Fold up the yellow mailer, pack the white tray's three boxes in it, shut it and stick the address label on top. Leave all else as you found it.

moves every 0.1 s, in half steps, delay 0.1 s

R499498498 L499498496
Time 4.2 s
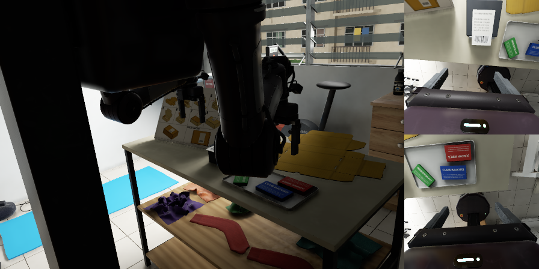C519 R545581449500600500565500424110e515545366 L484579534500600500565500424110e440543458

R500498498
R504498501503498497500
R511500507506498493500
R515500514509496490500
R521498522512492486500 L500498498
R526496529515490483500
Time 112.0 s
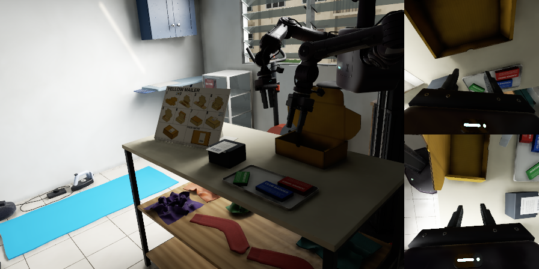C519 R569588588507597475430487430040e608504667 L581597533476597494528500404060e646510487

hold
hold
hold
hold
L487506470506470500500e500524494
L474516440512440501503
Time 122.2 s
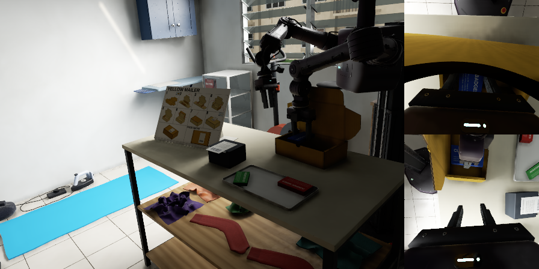C519 R569588588507597475430487430040e608504667 L596618558505600503560500420057e626520496

L502552500e485518509
L502538500e487514511
L503524503500500502512e489508510
L503512503e495504503
hold
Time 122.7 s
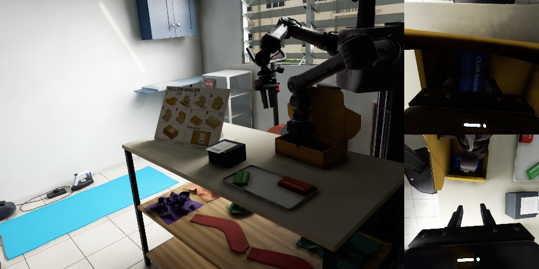C519 R569588588507597475430487430040e608504667 L596631558504600503560500420057e622525498

hold
L500498502500500500500
hold
hold
hold
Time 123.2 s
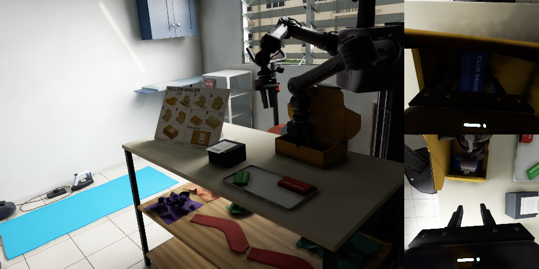C519 R569588588507597475430487430040e608504667 L596631558504600503560500420069e622525498

hold
hold
L504498499
hold
L502498500
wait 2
L493458496497500503500
L483418487494500509500
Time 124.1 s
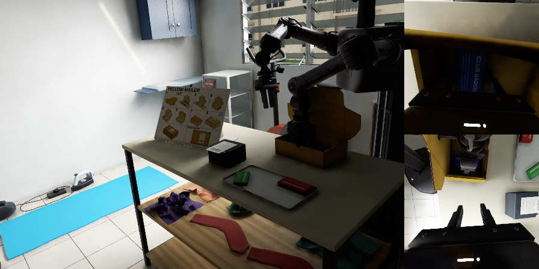C519 R569588588507597475430487430040e608504667 L597631558504600503560500420069e622525498

L470404474488500515500
L459408459484496521500
L461428434487484517500e536474478
L469450410493472513500e555492462
L478470391500464508500e567512455
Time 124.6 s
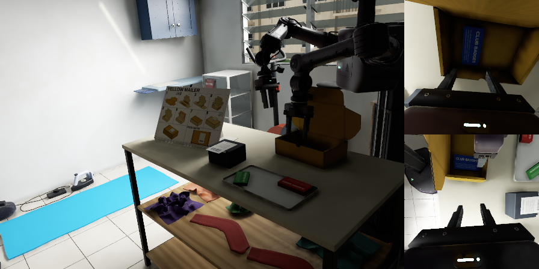C519 R569588588507597475430487430040e608504667 L587607545489599492566501425069e634516491

L486482385505460503497
L488488384506458501500
L485490387505456503500
L481496396507446504500
L478506406507436504500
